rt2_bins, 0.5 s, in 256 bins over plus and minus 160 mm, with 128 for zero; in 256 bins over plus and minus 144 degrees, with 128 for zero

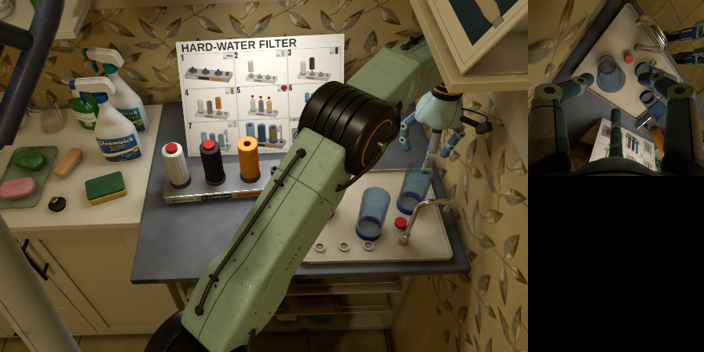R 551 -231 186, -17 0 -99, -57 81 10, 72, tips 0 -44 147, 38 22 147, -38 22 147. Base. Camera -166 -179 910, 58 27 -77, 37 -93 -4

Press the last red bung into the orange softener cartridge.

0 129 125 97 128 128 128 127 128 128 128 128 128 128 128 128 128 128 128 128
